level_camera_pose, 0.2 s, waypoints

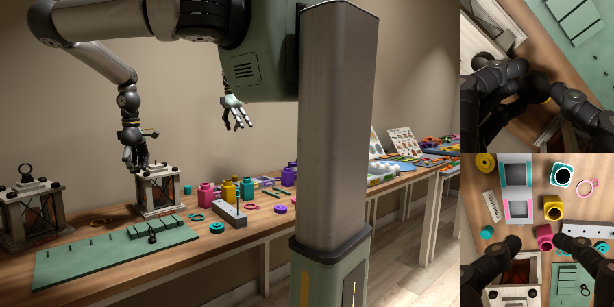R 6 96 1166, 0 100 0, 61 -1 -80, 29, tips 0 -24 145, 23 102 129, 0 23 146, -23 101 131. L -344 211 899, 0 100 0, -17 0 -99, 29, tips 0 21 144, 23 -16 145, 0 -25 147, -23 -16 145. Base. Camera 426, 0 18 98, 100 2 0
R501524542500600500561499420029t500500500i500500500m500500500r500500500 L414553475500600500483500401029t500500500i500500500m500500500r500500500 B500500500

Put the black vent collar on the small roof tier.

R501524542500600499561499420030t500499500i500499500r500503497 L415548489501600500475500403014t500494498i500500499m500512497
